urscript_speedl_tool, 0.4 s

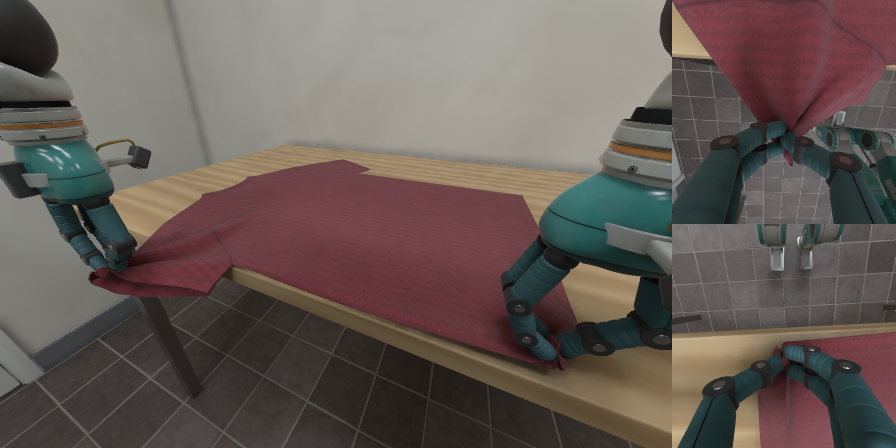R 192 190 137, -1 100 0, -90 0 43, 0, tips 0 -9 142, 12 9 144, -12 9 144. L -278 187 244, 1 100 -1, 90 -1 -43, 0, tips 0 5 141, 12 -6 144, -12 -6 144. Base. Head 26 29. Camera 217, 0 48 88, 100 0 0

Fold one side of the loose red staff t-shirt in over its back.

speedl(in_tool([0.093, 0.002, 0.001, 0.00, 0.00, 0.00]), a=5) # right
rq_move(255) # right
set_thumb([0.000, 0.000, 0.000]) # right
set_index([0.000, 0.000, 0.000]) # right
set_middle([0.000, 0.000, 0.000]) # right
speedl(in_tool([-0.092, -0.002, 0.000, 0.00, 0.00, 0.01]), a=5) # left
rq_move(255) # left
set_thumb([0.000, 0.000, 0.000]) # left
set_index([0.000, 0.000, 0.000]) # left
set_middle([0.000, 0.000, 0.000]) # left
set_base([0.000, 0.000, 0.000])
set_head([0.00, 0.00])
